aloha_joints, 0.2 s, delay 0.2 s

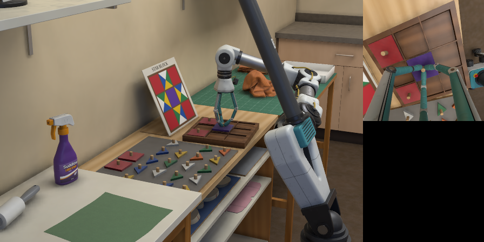R joints 154 82 -110 99 -82 107 64, 536 -449 810, 0 0 -100, -69 72 0, 7, tips 0 -10 198, 7 4 198, -9 6 198. Torso joints 71. Base. Camera -257 1702 1590, 40 -86 -32, -91 -42 0
[2.693, 1.430, -1.921, 1.733, -1.433, 1.871, 1.113, 0.04, 0.000, -0.010, 0.198, 0.007, 0.004, 0.198, -0.009, 0.006, 0.198, 0.071, 0.000, 0.000, 0.000]

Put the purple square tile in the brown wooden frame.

[2.683, 1.415, -1.924, 1.720, -1.431, 1.866, 1.113, 0.00, 0.000, 0.001, 0.194, -0.007, -0.004, 0.192, 0.006, -0.004, 0.192, 0.071, 0.000, 0.000, 0.000]
